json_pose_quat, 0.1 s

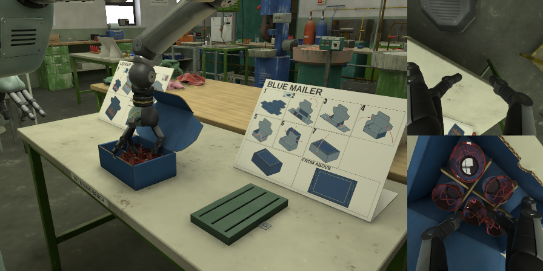R 399 -180 843, 0 4 -100, -16 99 4, 40, tips 0 -30 145, 23 89 140, 0 28 146, -23 78 145. L 380 283 924, 1 -1 -100, 3 100 -1, 51, tips 0 36 144, 23 -101 131, 0 -33 146, -23 -99 132. Base. Camera -444 -615 1220, 91 26 -33, 28 -96 -1
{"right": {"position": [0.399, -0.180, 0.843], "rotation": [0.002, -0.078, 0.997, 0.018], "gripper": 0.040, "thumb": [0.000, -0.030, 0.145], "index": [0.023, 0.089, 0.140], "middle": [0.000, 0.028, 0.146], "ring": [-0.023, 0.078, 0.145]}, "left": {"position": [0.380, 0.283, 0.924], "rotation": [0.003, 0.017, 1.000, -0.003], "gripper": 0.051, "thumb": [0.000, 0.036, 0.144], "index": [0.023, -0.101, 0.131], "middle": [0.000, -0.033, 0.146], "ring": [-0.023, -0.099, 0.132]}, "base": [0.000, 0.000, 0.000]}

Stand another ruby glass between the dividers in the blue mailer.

{"right": {"position": [0.399, -0.181, 0.842], "rotation": [0.001, -0.077, 0.997, 0.018], "gripper": 0.025, "thumb": [0.000, -0.027, 0.144], "index": [0.023, 0.090, 0.139], "middle": [0.000, 0.024, 0.145]}, "left": {"rotation": [0.002, 0.017, 1.000, -0.003], "gripper": 0.058, "thumb": [0.000, 0.040, 0.144], "index": [0.023, -0.103, 0.129], "middle": [0.000, -0.038, 0.146], "ring": [-0.023, -0.102, 0.129]}}
